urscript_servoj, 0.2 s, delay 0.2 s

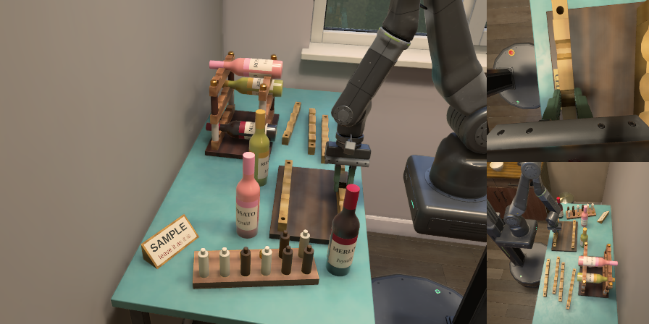R joints -10 38 119 29 24 70, 353 36 71, -1 20 -98, 100 5 0, 22. Torso joints 486. Base. Camera 452 985 757, 15 -82 -55, -98 -19 1
servoj([-0.1661, 0.6675, 2.0830, 0.5077, 0.4124, 1.2192])
rq_move(204)
set_torso([0.486])
set_base([0.000, 0.000, 0.0000])

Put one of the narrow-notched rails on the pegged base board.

servoj([-0.1642, 0.7263, 2.0738, 0.5603, 0.3695, 1.1629])
rq_move(255)
